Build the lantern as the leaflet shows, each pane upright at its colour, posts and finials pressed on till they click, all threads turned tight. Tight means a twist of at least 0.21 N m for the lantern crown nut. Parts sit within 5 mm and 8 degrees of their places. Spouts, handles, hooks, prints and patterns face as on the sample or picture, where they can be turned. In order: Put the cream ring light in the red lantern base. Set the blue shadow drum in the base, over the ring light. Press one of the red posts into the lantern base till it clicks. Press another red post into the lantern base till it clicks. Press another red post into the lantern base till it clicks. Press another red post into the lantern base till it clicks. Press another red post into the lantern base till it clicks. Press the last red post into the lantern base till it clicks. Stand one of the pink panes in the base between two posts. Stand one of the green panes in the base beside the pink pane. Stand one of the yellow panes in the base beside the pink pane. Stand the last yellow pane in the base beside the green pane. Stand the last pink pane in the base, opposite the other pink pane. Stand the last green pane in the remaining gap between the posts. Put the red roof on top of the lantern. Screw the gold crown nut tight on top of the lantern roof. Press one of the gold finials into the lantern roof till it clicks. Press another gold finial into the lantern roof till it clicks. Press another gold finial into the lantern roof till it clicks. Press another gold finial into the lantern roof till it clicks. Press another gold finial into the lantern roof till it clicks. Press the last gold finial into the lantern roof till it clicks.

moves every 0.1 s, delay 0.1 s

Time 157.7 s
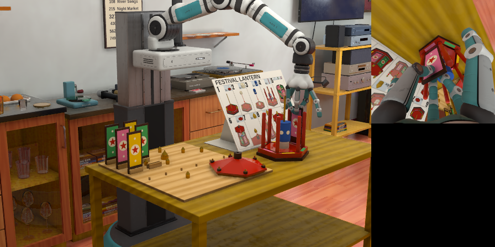C514 R606613747492600495417491444001t500493645i589471645m506508647r496507646l410471645e537503803

R499505500t503533469
R499507500t503533469
R498508500t503533469
R498507500t503533469
Rt503533469
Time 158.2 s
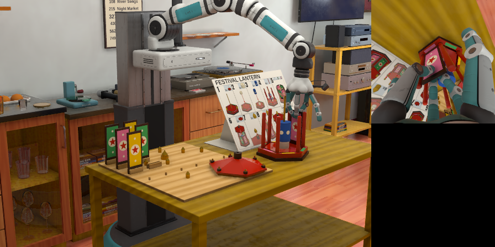C514 R606617747492600495417491444001t500493645i589471645m506508647r496507646l410471645e537506802

R499500501t504533469
Rt504533469
Rt504533469
R498499500t503531473m482478479r520469467
Rt501515490m491489492r510484488
R498500500t500499500m500499500r500499500
Rm500501500r500501500
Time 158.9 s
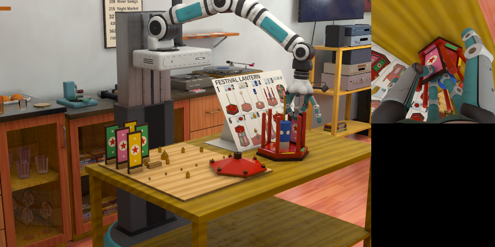C514 R606618747493600495417491444003t500491645i589471645m507508648r495508647l410471645e537506802

Rt500500499
Rt500500499m500500499r500500499
Rt500499499m500501499r499501499
Rt500495500i504499498m503504499r497504499l496499498
Rt500489501i512496493m504507499r495507500l487496492
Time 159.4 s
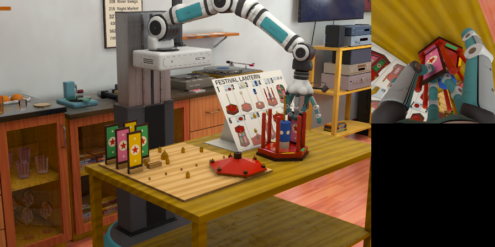C514 R606618747492600495417491444009t500489645i590471645m509510647r493510646l410470645e537506802

Rt500486501i513496492m506509499r493509500l487496492
Rt500489501i513496492m505508500r493508500l487496492
Rt500495500i510497493l489497492
Rt500499501i508497494l491497493
R499499500i508498494
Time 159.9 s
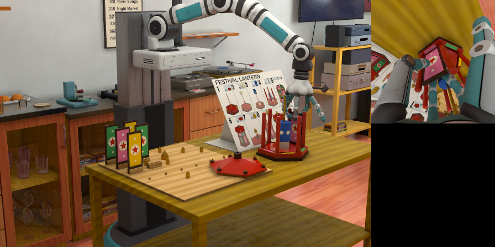C514 R606618747492600495417491444034t500475646i607465634m515520647r485520646l392465634e537506802

hold
Ri503499497l497499497
hold
hold
R498497500l498499498
R498492500
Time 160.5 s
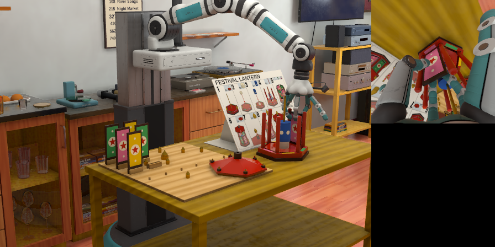C514 R606618747492600495417491444034t500475647i612463629m515520647r485520646l389464631e537506802

R498485500
R498474500l499500499
R498463500
R492455499500502500500
R485451497500504500500
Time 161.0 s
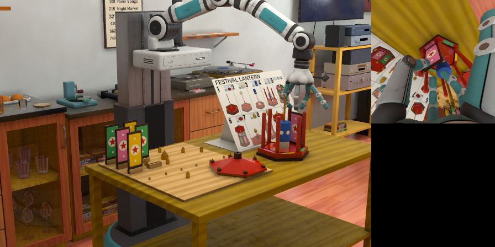C514 R605602746493600495417491445034t500475647i612463629m515520647r485520646l389464631e534496804

R475452493500508499500l498499498
R466458491499511499500
R459466489499514499500
R454473487499515499500l499500499
R451480486499515499500
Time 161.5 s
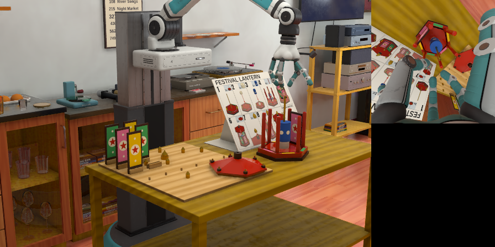C514 R586581741494600495407492465034t500475647i612463629m515520647r485520646l387463629e520478806

R449486487499516499500
R448490486499516499500
R447493486499515499500
R447497486499515499500
R447499486499515499500
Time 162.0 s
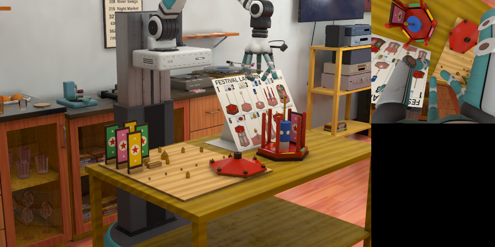C514 R558577733495600494400495494034t500475647i612463629m515520647r485520646l389464631e504467807

R447501485499515498500
R447503486499515498500
R447504486499515499500
R447506486499515499500
R448508486499514499500
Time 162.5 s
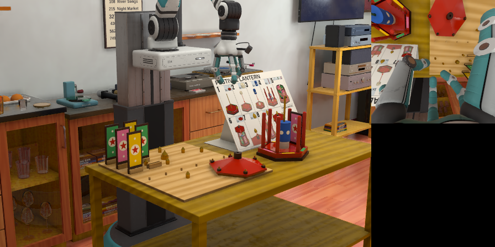C514 R529579725497600494403499523034t500475647i612463629m515520647r485520646l389464631e492462806

R448509486499514499500
R448510486499514499500
R449511487500514499500
R449512487499513499500
R449514487499513499500
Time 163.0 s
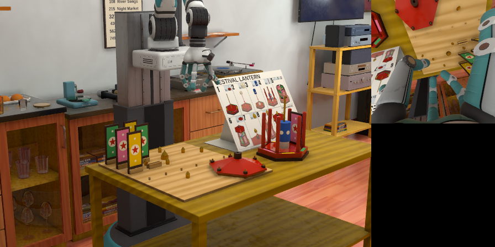C514 R501585717498600494412501548034t500475647i612463629m515520647r485520646l389464631e482463801

R450515487499513499500
R450516487499513499500
R451518487499513499500
R452519488500513499500
R455520489500511499500
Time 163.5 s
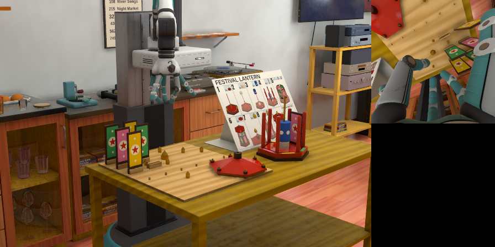C514 R473595709499600494427504568034t500475647i612463629m515520647r485520646l389464631e471469793

R459521489499508500500
R467520492499505500500
R476517495
R484514497
R491511499
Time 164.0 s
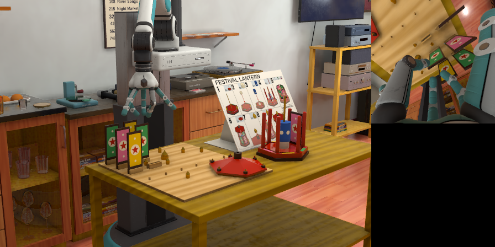C514 R457606705500600493433505574034t500475647i612463629m515520647r485520646l389464631e464476785

R496508500
R498504501
R499502501
hold
hold
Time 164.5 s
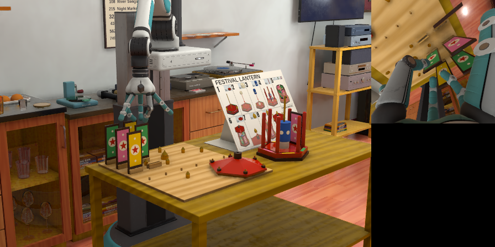C514 R456609704499600493433505574034t500475647i612463629m515520647r485520646l389464631e463478784

hold
hold
R501498502
R502498503
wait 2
R500501501t500501500
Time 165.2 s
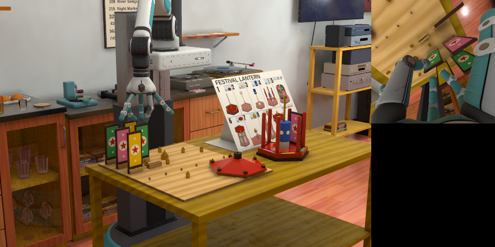C514 R456609705499600493433505574034t500475647i612463629m515520647r485520646l389464631e463478784

R500506501t500504500m497497500r502498501
R500512501t500506500m497496500r502497501
R500516502t500506500m497496500r503496500
R500516502t500506500m497495500r504495500
R500512501t500506500m497495500r504495500
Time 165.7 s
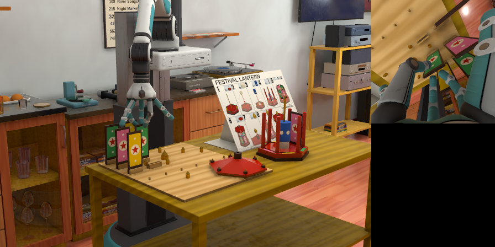C514 R456616705499600493433505574023t500482647i612463629m512516647r488517647l389464631e463481781

R499508501t500506500m497495500r503496500
Rt500506499m496495499r504495499
Rt500506499m496495499r504495499
Rt500505500m496496500r503495500
Rt500504500m497496500r503496500
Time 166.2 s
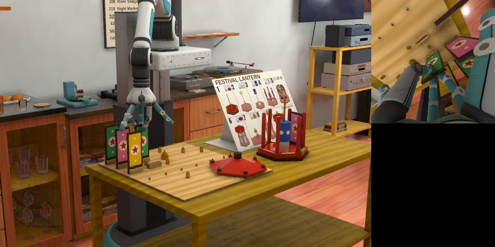C514 R456618705499600493433505574007t500491647i612463629m507510647r493510647l389464631e463483780

Rt500501499m499499499r501499499
Rt500506496i499501502m496495496r504495496l499500499
Rt500512492i496501504m493491493r506491493l502501502
Rt500515490i494502505m492488491r508489491l506502505
Ri494502505r508489492l507502506
Ri494502505l507502506
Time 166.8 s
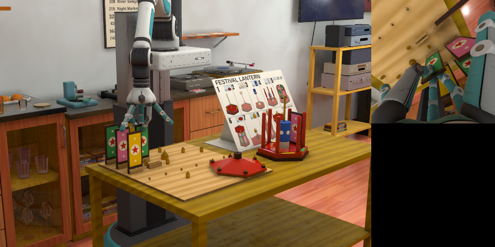C514 R456618705499600493433505574003t500492646i608465633m506508646r494509646l393465634e463483780

Ri494502505l506502505
Ri494502504
Ri494502504
R500497501i494502504
R500493501i493502504
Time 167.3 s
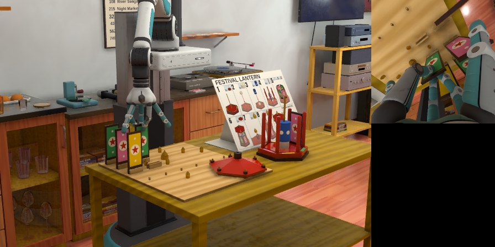C514 R456618705499600493433505574003t500492646i599468640m506508646r494509646l401468640e463483780

R501488502
R502480502
R505473502i496502502
R516467504500498500500
R529465506500497500500i496501502
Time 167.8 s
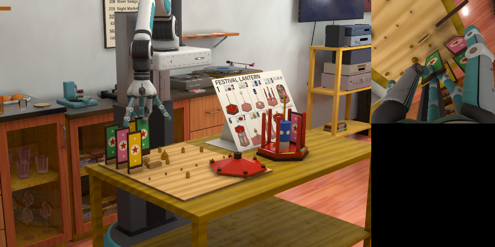C514 R458608705499600493433505574003t500492646i592470644m506508646r494509646l401468641e465476786

R540467506501496500500
R546472506501496500500
R549476506501496500500
R549478506501496500500
R550480505500496500500
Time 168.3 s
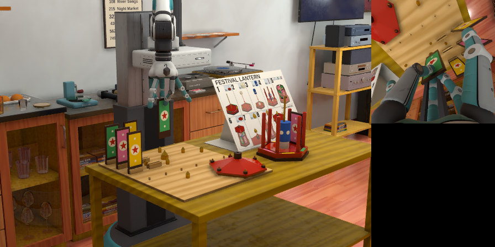C514 R482593708499600494428504569003t500492646i589471645m506508646r494509646l401468641e476469793

R551482505500496500500
R551483504501496499500
R551484504501496499500
R551486504500496500500
R552486504500496500500
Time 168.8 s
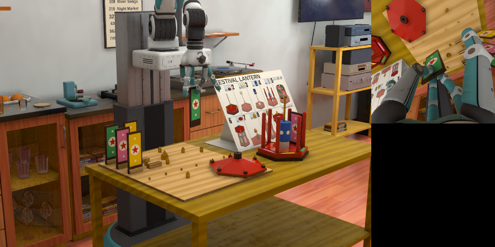C514 R510583710500600494422503563003t500492646i589471645m506508646r494509646l401468641e487468797

R552487504501497499500
R552487504501497499500
R552488505500496499500
R552489505500496499500
R551489506500496500500
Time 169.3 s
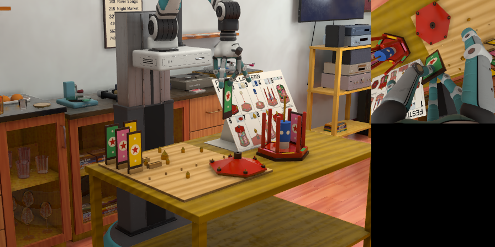C514 R540577712500600495418503557003t500492646i589471645m506508646r494509646l401468641e499472797

R551489507501496500500
R552490508501496499500
R552491509500496499500
R551492510500496499500
R550492512500496500500
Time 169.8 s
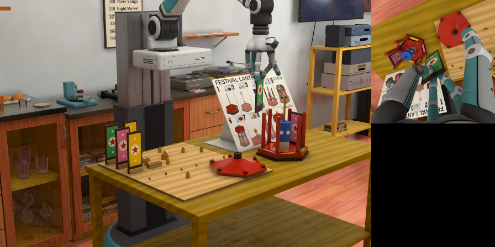C514 R569572716500600496414502551003t500492646i589471645m506508646r494509646l401468641e512480796

R550494514500496500500
R550495516501496499500
R546498517501496499500
R540500518500497499500
R531503516500498499500
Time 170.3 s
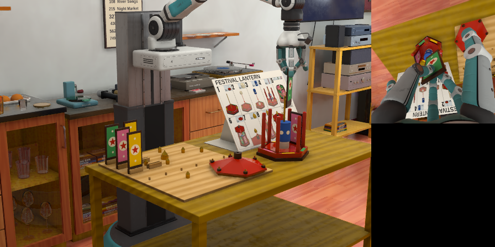C514 R597570724500600497410502544003t500492646i589471645m506508646r494509646l401468641e525493797

R522506513
R513508509
R507508506
R503506503
R500504501
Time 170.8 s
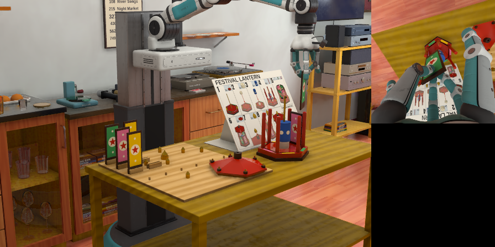C514 R607574730501600497410502543003t500492646i589471645m506508646r494509646l401468641e530498798

hold
hold
hold
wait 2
R496499500r508491493
hold
